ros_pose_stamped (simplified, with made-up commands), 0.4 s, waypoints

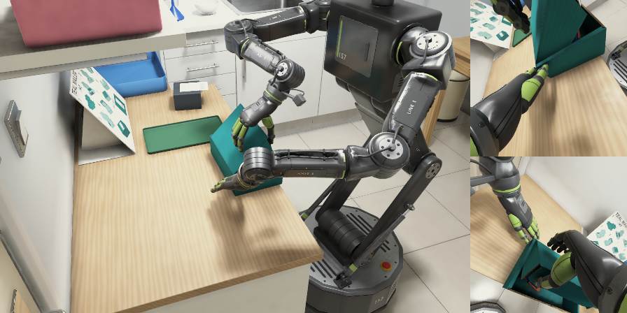R 459 35 948, 0 -1 -100, 99 -13 1, 77, tips 15 -2 124, 21 91 126, 4 89 125, -13 90 122, -27 90 109. L 552 144 835, -2 10 -99, -11 99 10, 30, tips 55 -104 74, 26 -144 97, 4 -153 102, -17 -145 97, -40 -123 85. Base. Camera 919 864 1589, -35 -73 -59, -89 45 -3
right_pose: {position: {x: 0.4595, y: 0.0350, z: 0.9483}, orientation: {x: 0.752, y: 0.659, z: -0.002, w: 0.006}}
right_gripper: {position: 0.0765}
right_thumb: {thumb_x: 0.0151, thumb_y: -0.0016, thumb_z: 0.1238}
right_index: {index_x: 0.0207, index_y: 0.0911, index_z: 0.1256}
right_middle: {middle_x: 0.0044, middle_y: 0.0888, middle_z: 0.1251}
right_ring: {ring_x: -0.0125, ring_y: 0.0896, ring_z: 0.1220}
right_little: {little_x: -0.0271, little_y: 0.0897, little_z: 0.1090}
left_pose: {position: {x: 0.5520, y: 0.1438, z: 0.8351}, orientation: {x: 0.056, y: -0.997, z: -0.051, w: 0.006}}
left_gripper: {position: 0.0297}
left_thumb: {thumb_x: 0.0551, thumb_y: -0.1037, thumb_z: 0.0741}
left_index: {index_x: 0.0263, index_y: -0.1439, index_z: 0.0965}
left_middle: {middle_x: 0.0044, middle_y: -0.1529, middle_z: 0.1019}
left_ring: {ring_x: -0.0174, ring_y: -0.1452, ring_z: 0.0971}
left_little: {little_x: -0.0398, little_y: -0.1231, little_z: 0.0854}
base: {forward: 0.0000, left: 0.0000, turn_left: 0.000}

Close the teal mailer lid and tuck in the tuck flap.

right_pose: {position: {x: 0.4594, y: 0.0340, z: 0.9474}, orientation: {x: 0.752, y: 0.659, z: -0.001, w: 0.006}}
right_gripper: {position: 0.0708}
right_thumb: {thumb_x: 0.0152, thumb_y: 0.0037, thumb_z: 0.1236}
right_index: {index_x: 0.0207, index_y: 0.0900, index_z: 0.1258}
right_middle: {middle_x: 0.0044, middle_y: 0.0890, middle_z: 0.1251}
right_little: {little_x: -0.0275, little_y: 0.0915, little_z: 0.1087}
left_pose: {position: {x: 0.5518, y: 0.1439, z: 0.8350}, orientation: {x: 0.055, y: -0.997, z: -0.051, w: 0.006}}
left_gripper: {position: 0.0299}
left_thumb: {thumb_x: 0.0551, thumb_y: -0.1036, thumb_z: 0.0741}
left_index: {index_x: 0.0273, index_y: -0.1439, index_z: 0.0965}
left_middle: {middle_x: 0.0043, middle_y: -0.1529, middle_z: 0.1019}
left_ring: {ring_x: -0.0173, ring_y: -0.1452, ring_z: 0.0971}
left_little: {little_x: -0.0399, little_y: -0.1223, little_z: 0.0860}
base: {forward: 0.0000, left: 0.0001, turn_left: 0.000}
